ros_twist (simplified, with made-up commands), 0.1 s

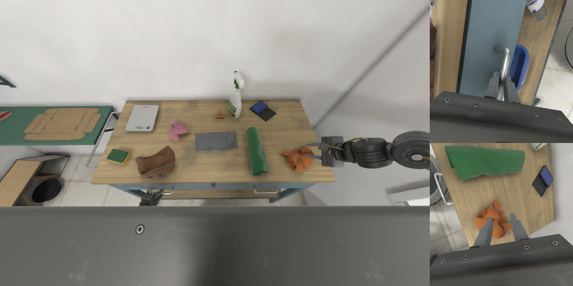R 412 -416 1020, 49 21 -85, 87 0 50, 38. L 289 292 758, 72 -26 -64, -67 0 -75, 12. Base. Head 0 59. Camera 118 -1 1573, 52 0 -86, 0 -100 0

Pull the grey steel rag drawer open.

right_twist: {linear: {x: 0.000, y: 0.000, z: 0.000}, angular: {x: 0.00, y: 0.00, z: 0.00}}
right_gripper: {position: 0.038}
left_twist: {linear: {x: -0.016, y: 0.000, z: -0.001}, angular: {x: 0.00, y: 0.00, z: 0.00}}
left_gripper: {position: 0.000}
cmd_vel: {linear: {x: 0.000, y: 0.000}, angular: {z: 0.00}}
head: {pan: 0.00, tilt: 0.00}
